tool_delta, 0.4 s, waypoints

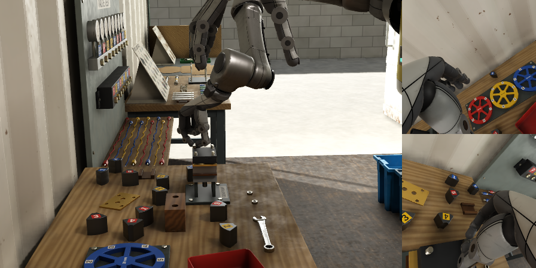R -22 373 1324, 1 100 1, -78 0 62, 0, tips 17 38 123, 19 62 124, 7 47 80, -11 44 71. L 60 83 728, 0 100 0, 100 0 2, 104, tips 9 10 133, 25 -112 135, 6 -113 135, -11 -113 131. Base. Camera 1349, 0 25 97, 100 2 0

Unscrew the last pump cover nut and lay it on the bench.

R499501502500501406499t501510497i501496497m500500496r500500497 L501500500500500500500 B500500500
